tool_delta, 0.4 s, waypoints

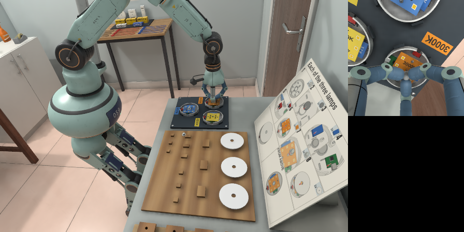R 95 584 840, -1 100 0, 22 0 98, 9, tips 0 -12 133, 11 6 133, -11 6 133. Base. Camera 617, -9 61 79, 99 14 0

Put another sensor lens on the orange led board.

R500500508500500500491t500504497i495497496m506497496 B500500500
